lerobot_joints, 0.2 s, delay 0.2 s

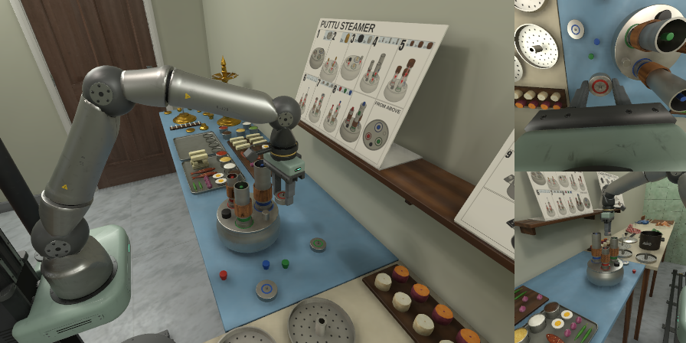R joints -2 27 -21 81 10 73 -30, 584 -119 1074, 1 0 -100, -17 98 0, 43. Torso joints 492. Base. Camera 320 -647 1510, 30 80 -52, 93 -37 -4
{"j1.pos": -2.3, "j2.pos": 27.2, "j3.pos": -21.2, "j4.pos": 81.3, "j5.pos": 9.9, "j6.pos": 73.0, "j7.pos": -29.6, "grip.pos": 39, "t1.pos": 492.4, "forward.pos": 0.0, "left.pos": 0.0, "turn_left.pos": 0.0}

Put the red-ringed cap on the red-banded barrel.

{"j1.pos": -10.8, "j2.pos": 15.7, "j3.pos": -20.2, "j4.pos": 90.5, "j5.pos": 5.4, "j6.pos": 74.8, "j7.pos": -20.3, "grip.pos": 30, "t1.pos": 492.4, "forward.pos": 0.0, "left.pos": -0.2, "turn_left.pos": 0.0}
